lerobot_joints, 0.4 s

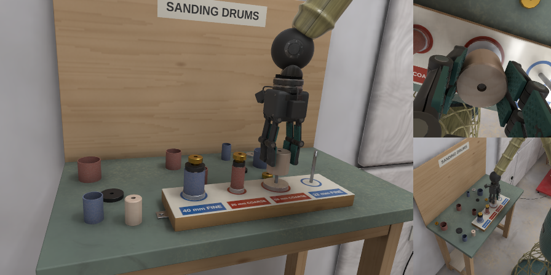R joints 150 29 1 129 -54 -31 60, 551 -328 966, -2 2 -100, -40 -91 -1, 46. Torso joints 672. Camera 198 245 1180, 69 -67 -27, -68 -73 5
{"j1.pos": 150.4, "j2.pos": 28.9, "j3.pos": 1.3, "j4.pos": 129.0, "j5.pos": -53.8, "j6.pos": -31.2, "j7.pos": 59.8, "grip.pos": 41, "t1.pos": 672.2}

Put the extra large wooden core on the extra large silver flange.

{"j1.pos": 147.1, "j2.pos": 27.6, "j3.pos": 0.7, "j4.pos": 128.8, "j5.pos": -55.7, "j6.pos": -27.6, "j7.pos": 61.4, "grip.pos": 34, "t1.pos": 671.9}
